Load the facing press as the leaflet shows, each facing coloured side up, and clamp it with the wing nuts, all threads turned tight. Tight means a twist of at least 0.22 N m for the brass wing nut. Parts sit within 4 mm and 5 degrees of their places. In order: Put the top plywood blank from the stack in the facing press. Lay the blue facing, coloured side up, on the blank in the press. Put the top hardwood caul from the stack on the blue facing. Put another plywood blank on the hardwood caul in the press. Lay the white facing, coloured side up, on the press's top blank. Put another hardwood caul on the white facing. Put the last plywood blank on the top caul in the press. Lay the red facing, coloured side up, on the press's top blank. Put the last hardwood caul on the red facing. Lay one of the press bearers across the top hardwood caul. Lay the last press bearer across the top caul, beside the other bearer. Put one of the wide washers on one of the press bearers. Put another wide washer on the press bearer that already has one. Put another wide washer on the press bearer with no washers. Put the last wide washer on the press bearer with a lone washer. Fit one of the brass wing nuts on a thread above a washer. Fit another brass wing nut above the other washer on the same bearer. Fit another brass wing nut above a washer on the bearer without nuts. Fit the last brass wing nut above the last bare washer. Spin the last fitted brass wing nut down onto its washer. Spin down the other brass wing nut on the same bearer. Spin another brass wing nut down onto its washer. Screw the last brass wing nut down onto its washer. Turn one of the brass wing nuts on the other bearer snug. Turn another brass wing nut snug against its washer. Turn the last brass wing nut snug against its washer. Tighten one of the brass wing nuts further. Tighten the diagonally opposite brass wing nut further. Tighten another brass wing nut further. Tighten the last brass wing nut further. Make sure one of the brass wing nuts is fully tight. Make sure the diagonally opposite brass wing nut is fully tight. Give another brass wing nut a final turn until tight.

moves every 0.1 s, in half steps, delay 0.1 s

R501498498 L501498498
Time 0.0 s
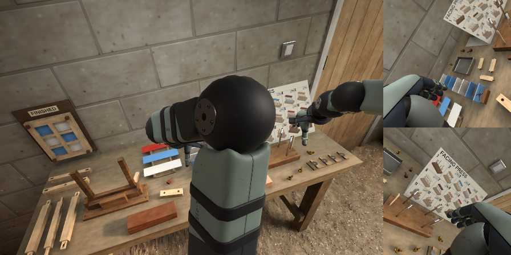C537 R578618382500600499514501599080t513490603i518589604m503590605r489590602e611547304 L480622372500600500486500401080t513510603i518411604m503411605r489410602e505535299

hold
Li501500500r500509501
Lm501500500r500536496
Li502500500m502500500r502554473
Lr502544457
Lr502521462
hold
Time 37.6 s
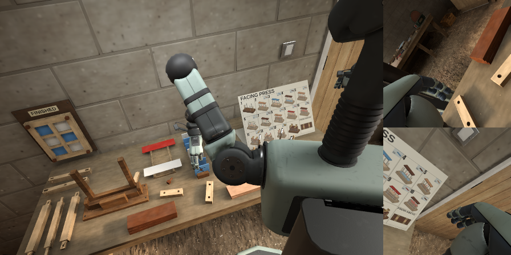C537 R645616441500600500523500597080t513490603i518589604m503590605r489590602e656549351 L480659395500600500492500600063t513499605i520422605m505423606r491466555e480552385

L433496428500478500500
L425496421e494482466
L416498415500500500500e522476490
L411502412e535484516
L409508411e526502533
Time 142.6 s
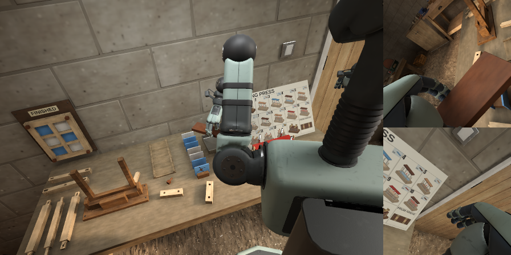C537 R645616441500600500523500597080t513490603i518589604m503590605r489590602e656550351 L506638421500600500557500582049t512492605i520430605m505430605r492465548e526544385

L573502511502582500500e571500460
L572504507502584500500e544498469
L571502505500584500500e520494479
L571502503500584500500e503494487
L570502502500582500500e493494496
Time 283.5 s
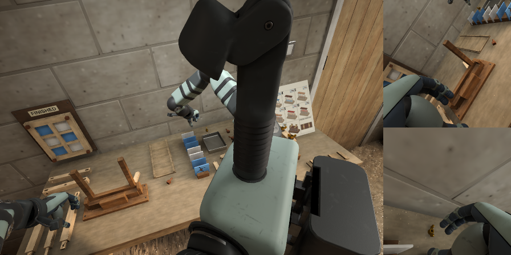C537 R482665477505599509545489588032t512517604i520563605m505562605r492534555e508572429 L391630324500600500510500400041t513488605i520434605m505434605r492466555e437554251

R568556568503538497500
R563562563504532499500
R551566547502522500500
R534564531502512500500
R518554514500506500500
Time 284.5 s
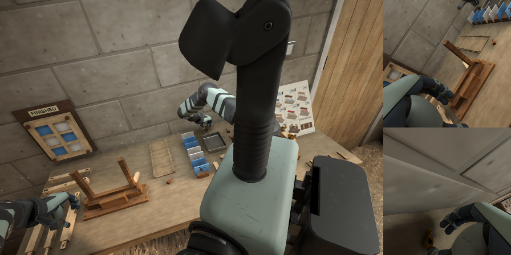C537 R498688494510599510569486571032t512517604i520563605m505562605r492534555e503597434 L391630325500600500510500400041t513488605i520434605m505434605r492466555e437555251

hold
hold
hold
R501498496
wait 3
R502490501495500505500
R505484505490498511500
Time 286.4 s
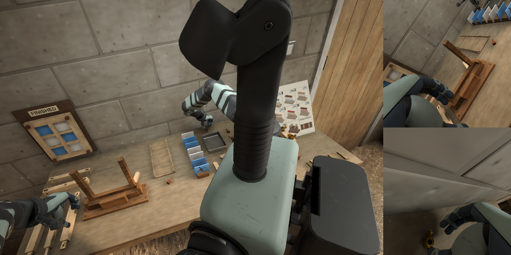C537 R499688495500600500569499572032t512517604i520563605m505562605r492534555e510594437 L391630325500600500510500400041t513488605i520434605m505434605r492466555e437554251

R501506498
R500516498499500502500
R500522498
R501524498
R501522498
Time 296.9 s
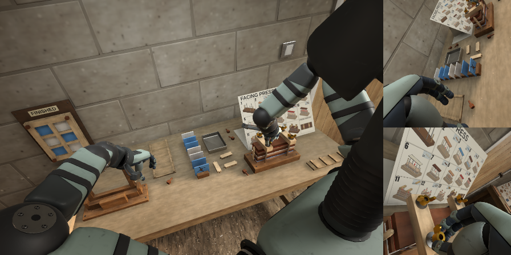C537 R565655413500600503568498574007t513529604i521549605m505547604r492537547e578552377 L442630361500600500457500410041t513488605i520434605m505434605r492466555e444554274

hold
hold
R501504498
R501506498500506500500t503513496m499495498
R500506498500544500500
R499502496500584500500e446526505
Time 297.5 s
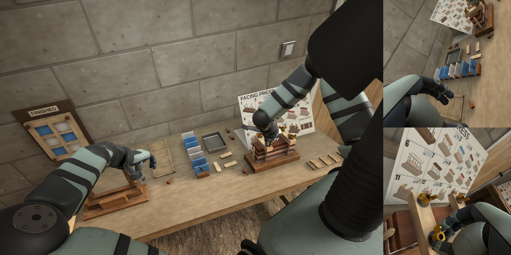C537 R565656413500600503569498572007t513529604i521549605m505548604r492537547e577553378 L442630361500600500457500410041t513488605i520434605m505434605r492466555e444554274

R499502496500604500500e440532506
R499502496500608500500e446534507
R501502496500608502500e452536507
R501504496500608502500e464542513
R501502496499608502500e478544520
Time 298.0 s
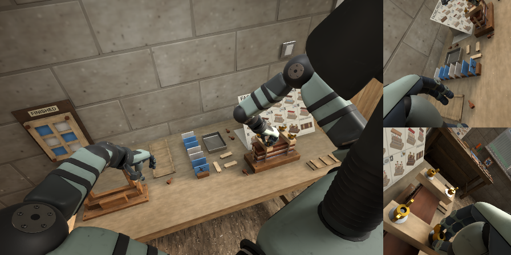C537 R564656413502600503600498494006t512529604i521550605m504547604r492537547e565560379 L442630361500600500457500410041t513488605i520434605m505434605r492466555e444554274

R500502498499602502500
R502502500498566500500t504512496i497489496m500498499
R501502498
hold
hold
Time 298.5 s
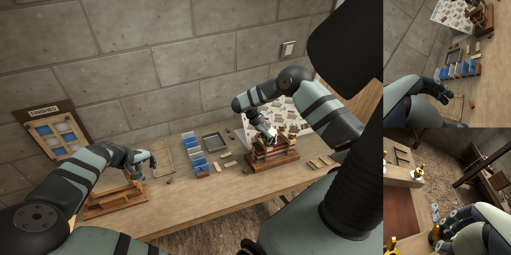C537 R564656413503600500573498432006t512530604i521550605m504546604r492537547e563568383 L442630361500600500457500410041t513488605i520434605m505434605r492466555e444554274

Rt504509497i498492497
R503500497t501503499i499497499m500499500
Rt500499500i500501500m500501500
R501498498
R501482498i500501500m500501500
R503464497t500499500i500501500m500502500
R503460497502494500500t500497500i500503500m500503500
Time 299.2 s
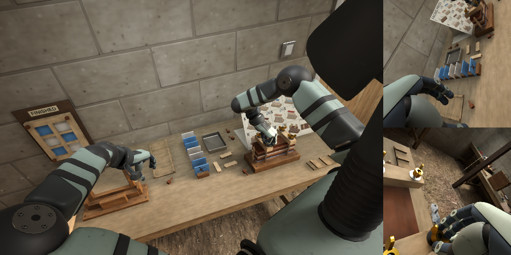C537 R564655413503600500574498432009t512528604i521552606m505547604r492537547e563567383 L442630361500600500457500410041t513488605i520434605m505434605r492466555e444555274

R503468497500484500500t500493500i500506499m500508500r500499502
R501476498500464498500t501493501i499507500m500509501r500498505
R501484498499440496500t501495500i499505500m501508501r500498505e475468463
R502486500497416497500t501497500r500498506e477458454
R504486499497402495500r500499504
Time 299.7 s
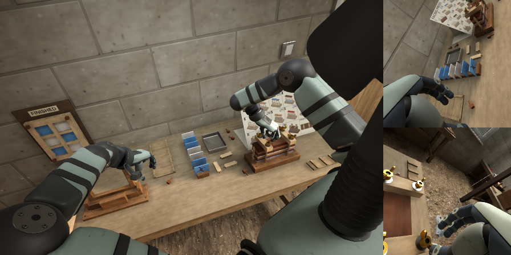C537 R564647413504600501589497454024t512521605i521559605m505557605r492535551e560560376 L442630361500600500457500410041t513488605i520434605m505434605r492466555e444554274

R503486497499396494500
R503488497501394494500
R501488498503392495500r500500501
R502490500503394495500
R502490500503394495500
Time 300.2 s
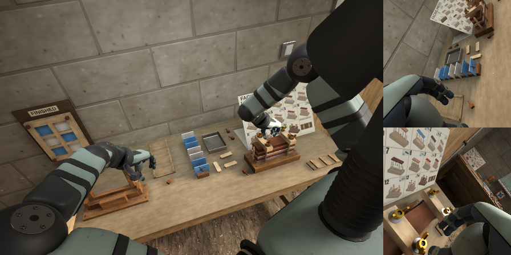C537 R564644413507600505589491545026t513520604i520559605m505559605r492534555e561546362 L442630361500600500457500410041t513488605i520434605m505434605r492466555e444554274

R504490499503394495500
R504492499503396497500
R506494501506400499500
R507498502506412499500e653500529
R505502503506422499500
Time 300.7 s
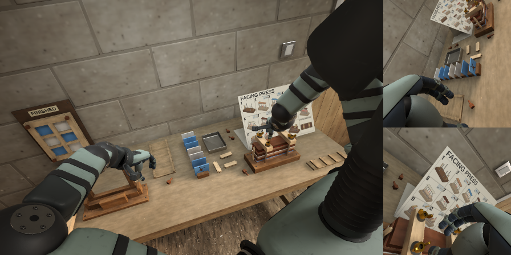C537 R564642412501599512515488598027t513520604i520559605m505559605r492534555e581537358 L442630361500600500457500410041t513488605i520434605m505434605r492466555e444554274

R504504501504430499500
R504504501504436499500e659554509
R501506498502440500500e589532495
R501506498502442500500e524504490
R500502500502442500500e506500499
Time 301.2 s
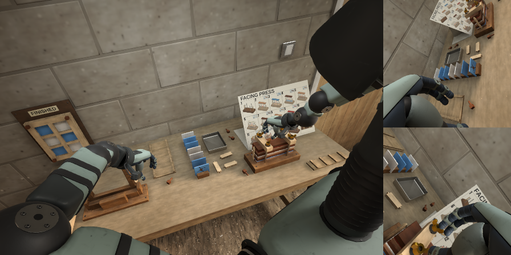C537 R565644413492599513455485588027t513520604i520559605m505559605r492534555e620545362 L443630361500600500457500410041t513488605i520434605m505434605r492466555e444555274

R498506500503428503500e504514516
R500510502503408505500e483520539
R505510503503406505500e462522555
R502510501503418505500e470530557
R500512498503442503500
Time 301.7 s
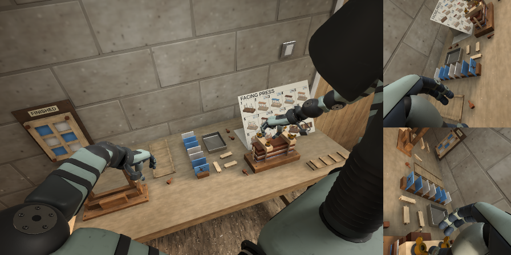C537 R565645414482598507409481538027t513520604i520559605m505559605r492534555e616548367 L442630361500600500457500410041t513488605i520434605m505434605r492466555e444555274

R500512498500466502500
R501506496500484502500
R501502496
R499500496500500500500
hold
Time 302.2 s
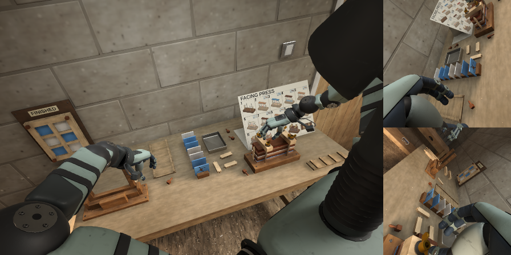C537 R565648414479598503403479508027t513520604i520559605m505559605r492534555e615553374 L442630361500600500457500410041t513488605i520434605m505434605r492466555e444554274

R500498498
Rt508504501i500507501m500503501
Rt530518496i501523499m500514504r500500511
Rt542534484i502545489m500538500r498514536
Rt535548469i502550478m499553490r495555543
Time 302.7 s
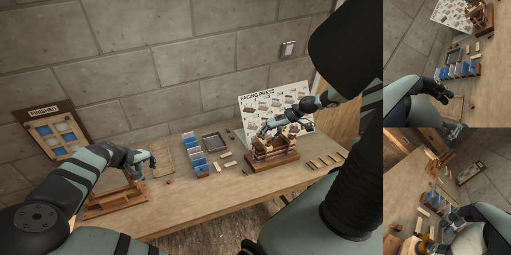C537 R565648414479598502403479509029t523524605i521568606m506563607r492533558e615553374 L442630361500600500457500410041t513488605i520434605m505434605r492466555e444554274

Rt507552462i501534481m498549482r494581519
Rt491538471m498533480r496574490
Rt492518485i500506494m499509493r499533487
Rt495504497i498497503m499499501r500509493
Rt498491506i493475518m499473514r500487508
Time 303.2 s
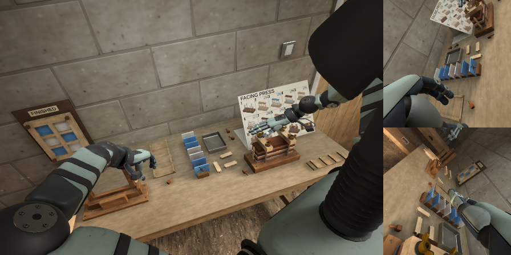C537 R565648414479598502403479509023t551585564i522617585m504625590r486616587e615553374 L442630361500600500457500410041t513488605i520434605m505434605r492466555e444554274

Rt492479511i491446523m500432506r502452512
Rt483468509i495433515m501422477r505424489
Rt473462499i499448503m502444461r505435462
Rt478471495i501474497r504466460
hold
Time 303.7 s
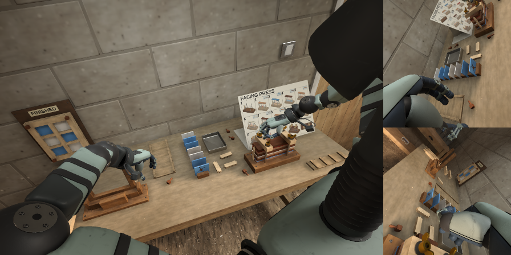C537 R565648414479598502403479509000t533556574i514550607m504541579r490541581e615553374 L442630361500600500457500410041t513488605i520434605m505434605r492466555e444554274

Rt493493497i500497499m500498494
R501500498m500500496r500500495
R512510489t498499499i500498499
R525522477t499499499
R524530480m500500499
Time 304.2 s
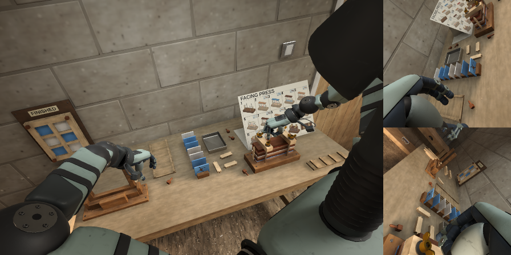C537 R566649413479598502403479509000t518538568i515541605m505537563r492534556e615553374 L442630361500600500457500410041t513488605i520434605m505434605r492466555e444554274

R512530489i500498500
R490522492
R470512489i500499500
R463504499i500501500
R465498517
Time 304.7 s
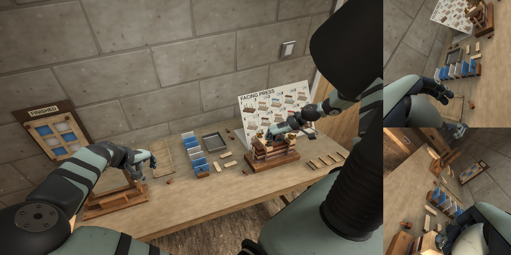C537 R566655410479598502403479509000t518537568i515539604m505537562r492534555e616556376 L443630361500600500457500410041t513488605i520434605m505434605r492466555e444554274

R481496533
R500498541i500502501
R521500534
R536500522i499503501
R544500502i499502501
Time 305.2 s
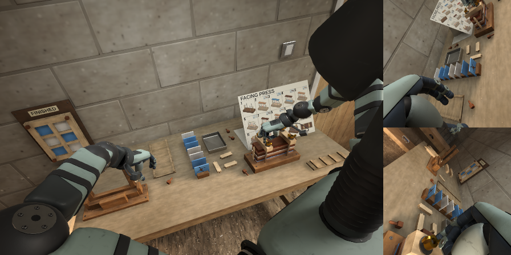C537 R563656417479598502403479509000t518537568i515540604m505537562r492534555e614559380 L442630361500600500457500410041t513488605i520434605m505434605r492466555e444554274

R540498480
R526500463
R505500453i500496499
R483500455i501495499
R465500467i500498499
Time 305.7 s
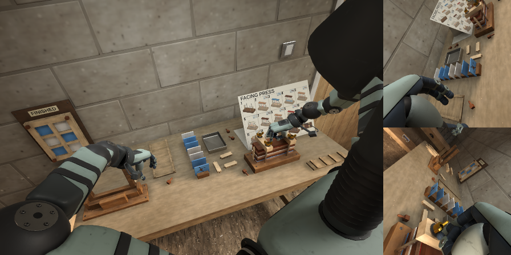C537 R570656413479598503403479509000t518537568i514543605m505537562r492534555e617557377 L443630361500600500457500410041t513488605i520434605m505434605r492466555e444554274

R457500492i500499500
R460500514i499500500
R477500534i500501500
R498500542i499503501
R521498534
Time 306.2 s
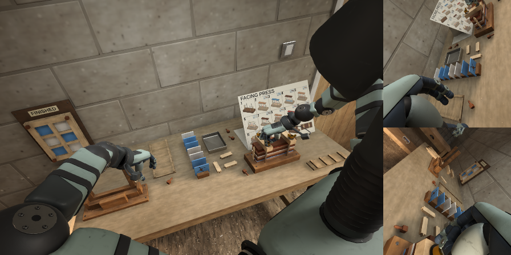C537 R562656413480598502403479509000t518537568i515535603m505537562r492534555e613558379 L442630361500600500457500410041t513488605i520434605m505434605r492466555e444555274

R537498524i499503501
R544500502i500501500
R543500481i500501500
R526500465
R506500455
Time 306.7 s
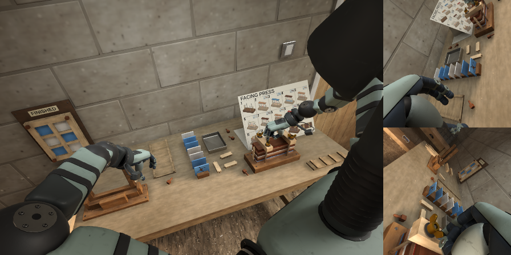C537 R569656417479598503403479509000t518537568i514545606m505537562r492534555e616559378 L442630361500600500457500410041t513488605i520434605m505434605r492466555e444554274

R483500457i500496499
R465498465i500496499
R456498488
R458498512i500499500
R475500533i500499500
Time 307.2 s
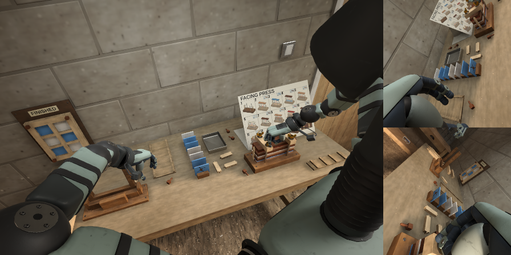C537 R565656410479598502403479509000t518537568i515537603m505537562r492534555e614557377 L443630361500600500457500410041t513488605i520434605m505434605r492466555e444554274

R496500542i500502501
R517500537i499504501
R535500525i499504501
R544500502i499503501
R541500482
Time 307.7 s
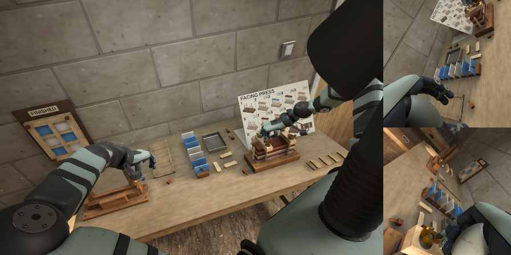C537 R564656418479598502403479509000t518537568i515540604m505537562r492534555e614560380 L442630361500600500457500410041t513488605i520434605m505434605r492466555e444554274

R529496483i499502500
R513492495i500498499
R505476503
R499458504
R484462520
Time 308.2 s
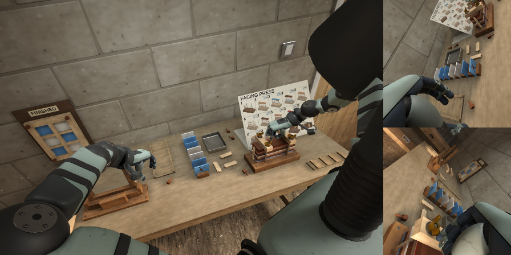C537 R570654417479598502403479509000t518537568i515540604m505537562r492534555e616558378 L442630361500600500457500410041t513488605i520434605m505434605r492466555e444554274

R469482541i500501501
R460498555
R461502559
R474500539
R491498513
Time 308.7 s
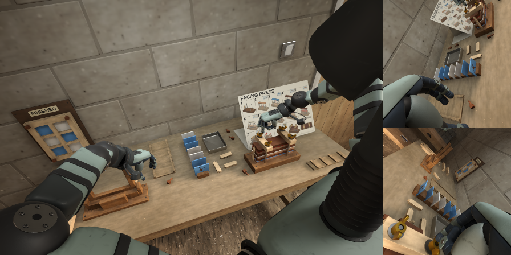C537 R562650428480598502402480508000t518537568i515540604m505537562r492534555e612560381 L442630361500600500457500410041t513488605i520434605m505434605r492466555e444554274

hold
hold
hold
hold
R498500500
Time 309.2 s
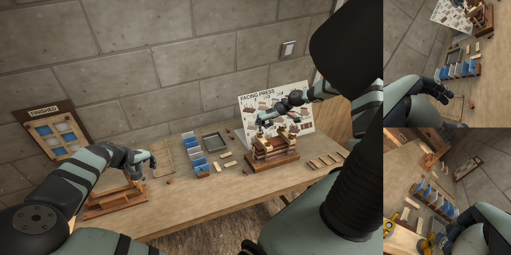C537 R561650429480598502403479509000t518537568i515540605m505537562r492534555e612561382 L442630361500600500457500410041t513488605i520434605m505434605r492466555e444554274

hold
hold
hold
R505506480e509500496
R510516467
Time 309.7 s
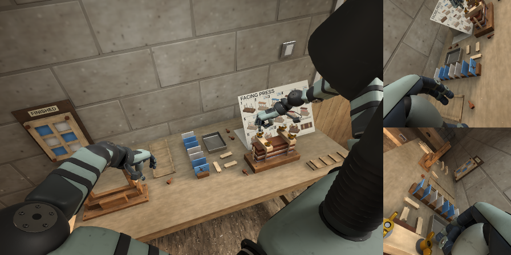C537 R561650430480598502403479509000t518537568i515540605m505537562r492534555e611561382 L442630361500600500457500410041t513488605i520434605m505434605r492466555e444554274

R510524473
R502528489
R484522500
R469510509
R470500522
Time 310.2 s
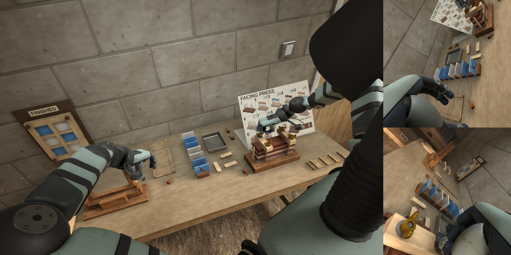C537 R561656426479598502403479509000t518537568i515540605m505537562r492534555e612563383 L442630361500600500457500410041t513488605i520434605m505434605r492466555e444555274

R485498532
R507498537i500499500
R524498533
R539500515i499500500
R544500495i500499500
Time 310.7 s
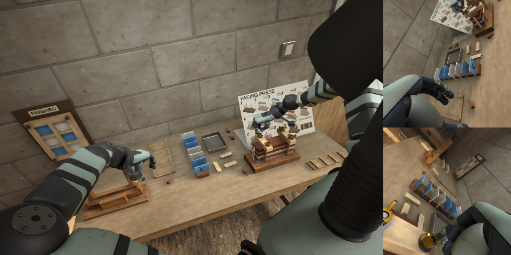C537 R559656433480598502402480508000t518537568i515541605m505537562r492534555e611568386 L442630361500600500457500410041t513488605i520434605m505434605r492466555e444555274

R535500473
R521500458
R499500455
R478500460i500497499
R461498476
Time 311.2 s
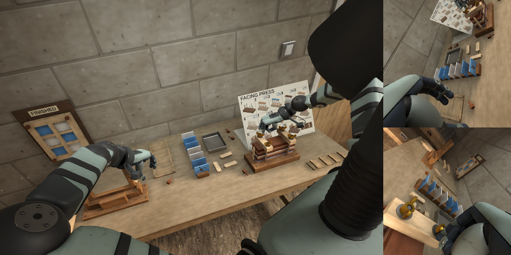C537 R565656428479598503403479509000t518537568i514541605m505537562r492534555e614565383 L443630361500600500457500410041t513488605i520434605m505434605r492466555e444554274

R455498494500500500500
R463498515
R475498533
R499498539
R521498536i499503501
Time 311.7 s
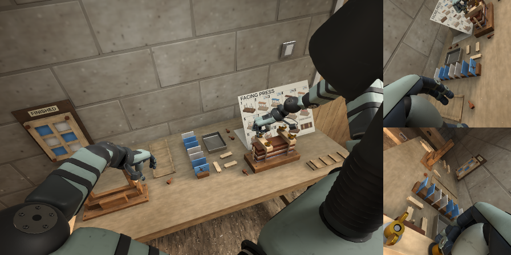C537 R557656429480598502403480509000t518537568i515537603m505537562r492534555e609565385 L442630361500600500457500410041t513488605i520434605m505434605r492466555e444555274

R536500520i499503501
R543500500
R538500478
R526500461
R504500456
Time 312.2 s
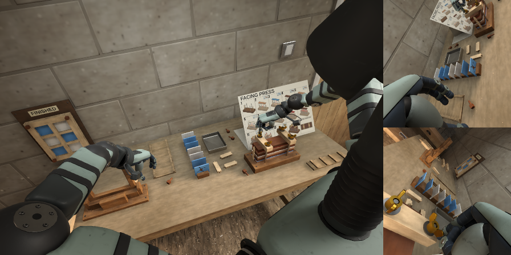C537 R564656433480598503403479509000t518537568i514544606m505537562r492534555e613567385 L442630361500600500457500410041t513488605i520434605m505434605r492466555e444554274

R483500457i500497499
R464498470i500496499
R456498488
R460498512i500501500
R473500531i500501500
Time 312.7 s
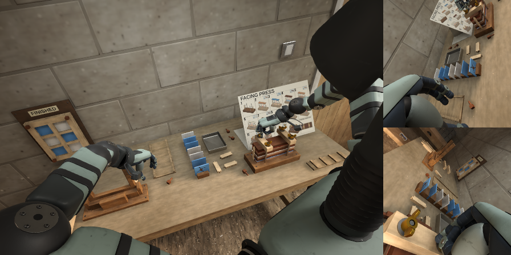C537 R560656426479598502403479509000t518537568i515537604m505537562r492534555e611563383 L443630361500600500457500410041t513488605i520434605m505434605r492466555e444555274

R493498539i499504501
R513498538i499505502
R533498525i499505502
R543500506
R539500482
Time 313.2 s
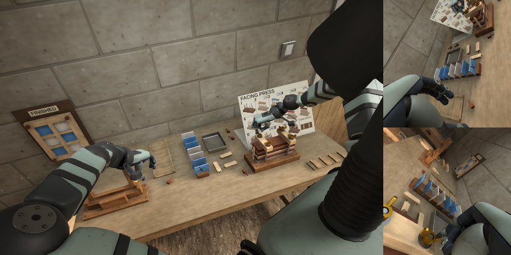C537 R559657434480598502403480509000t518537568i514542605m505537562r492534555e610568386 L442630361500600500457500410041t513488605i520434605m505434605r492466555e444555274

R528500471
R515496478
R506488492i500496499
R502470500
R505456503i501496499
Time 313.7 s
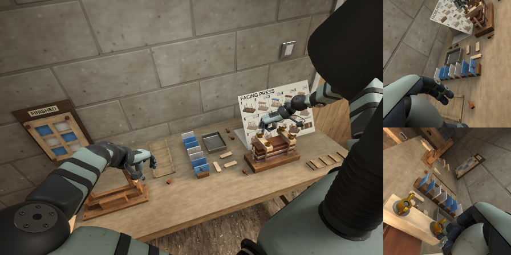C537 R566656431480598502403480509000t518537568i514543605m505537562r492534555e614566384 L442630361500600500457500410041t513488605i520434605m505434605r492466555e444555274

R529464509
R557484515i500499500
R572498518
R577500519
R577498519i500501500
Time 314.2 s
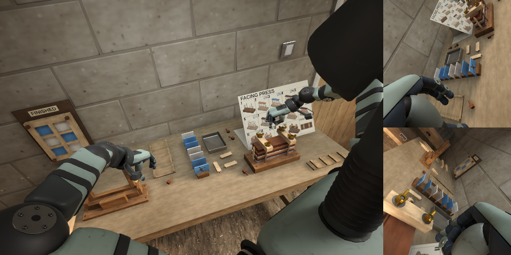C537 R576650434480598502403480509000t518537568i515539604m505537562r492534555e619565381 L442630361500600500457500410041t513488605i520434605m505434605r492466555e444555274

R570498516
R543498508
hold
Ri500501500
hold
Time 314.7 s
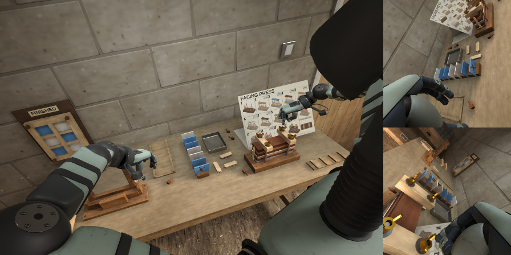C537 R590650438480598502403480509000t518537568i515538604m505537562r492534555e626571380 L443630361500600500457500410041t513488605i520434605m505434605r492466555e444555274

Ri500501500
Ri500501500
R501496496
Ri500501500
hold
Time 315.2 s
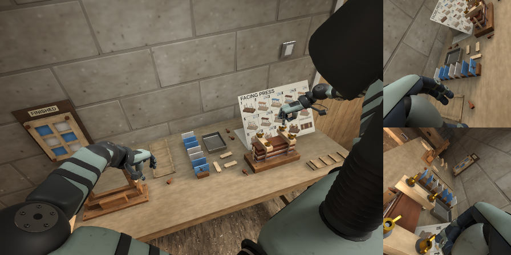C537 R590649438480598502402480509000t518537568i515537604m505537562r492534555e626570380 L443630361500600500457500410041t513488605i520434605m505434605r492466555e444555274

hold
R499506478i500501500
R499516463
R499522469
R497526488
R485520508
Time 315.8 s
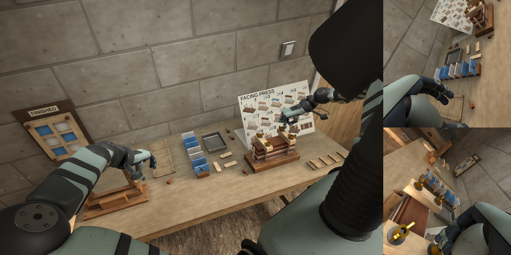C537 R589652433480598502402480509000t518537568i515537604m505537562r492534555e626568380 L442630361500600500457500410041t513488605i520434605m505434605r492466555e444555274

R477510522
R483502533
R500498535
R524498529i500501500
R537498518
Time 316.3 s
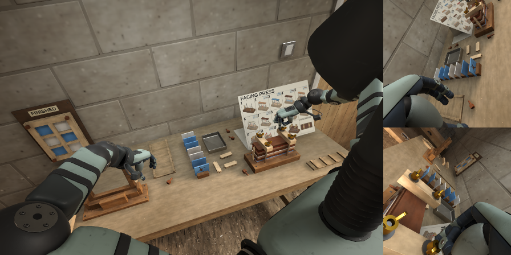C537 R586656439480598502402480509000t518537568i515537603m505537562r492534555e624574383 L442630361500600500457500410041t513488605i520434605m505434605r492466555e444555274

R543500498500502502500i499501500
R540500478i499501500
R524500461500500500500
R503498454i499502501
R478498460i499502501e492470492
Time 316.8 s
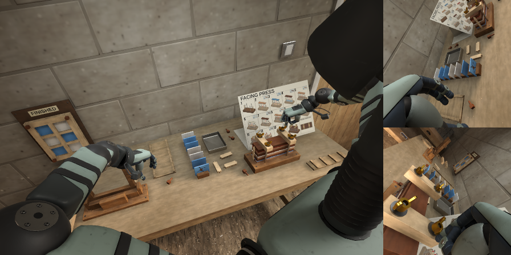C537 R595656438479598502403479509000t518537568i515538604m505537562r492534555e629575381 L443630361500600500457500410041t513488605i520434605m505434605r492466555e444555274

R463498474i499503501
R458498496i499504501
R463500517i499505501
R479498532
R497498540i499505502
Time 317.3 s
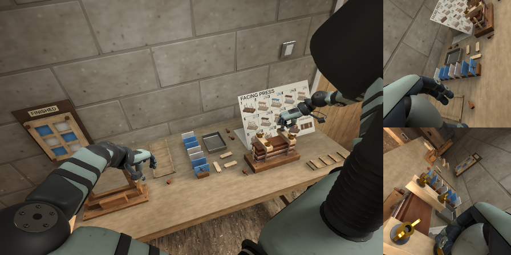C537 R587656434479598502403479509000t518537568i515537603m505537562r492534555e625571382 L442630361500600500457500410041t513488605i520434605m505434605r492466555e444554274

R519498535i499505502
R534498523
R541500500i500499500
R538500480i500496499
R524500461
